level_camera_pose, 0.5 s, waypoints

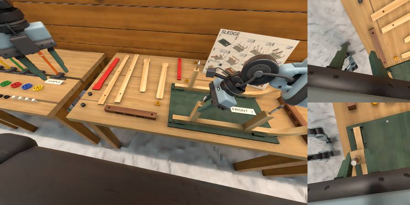R 199 357 258, -41 91 7, 17 0 99, 28. L -325 204 284, 0 100 0, 77 0 64, 52. Base. Head 10 52. Camera 514, 0 79 61, 100 0 0
R550589315459591507517500599028 L419551321500600500577500564052 B500500500 E500500

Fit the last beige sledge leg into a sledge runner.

R550590315460591507517500599000 B501500500
